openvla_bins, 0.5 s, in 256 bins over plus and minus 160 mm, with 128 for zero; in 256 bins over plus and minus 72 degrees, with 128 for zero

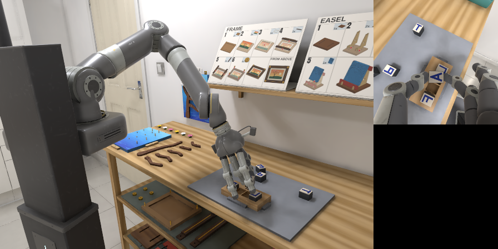R 211 180 917, 49 87 4, -41 27 -87, 30, tips 0 -27 175, 30 95 176, 0 26 177, -30 96 176. Camera 555, -6 -95 -30

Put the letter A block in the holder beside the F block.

111 126 138 130 157 137 25 128 128 128 128 128 128 128 128 128 128 128 128
